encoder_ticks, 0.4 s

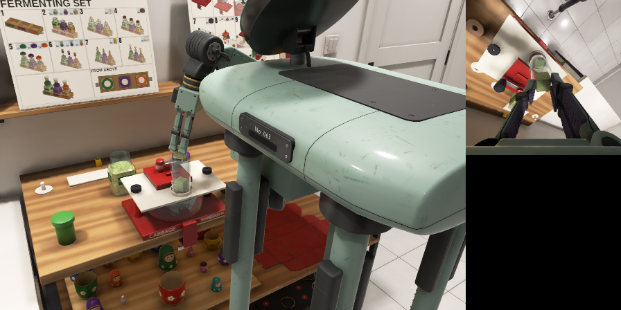R joints 49 103 -34 133 -44 102 -123, 425 123 238, 5 25 -97, -71 69 14, 27. Torso joints 617. Base. Camera -376 470 632, 76 -48 -44, -52 -85 3
2604,3220,1659,3565,1547,3211,652,27,617,0,0,2048

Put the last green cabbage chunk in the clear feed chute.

2604,3200,1645,3591,1533,3202,653,0,617,0,0,2048
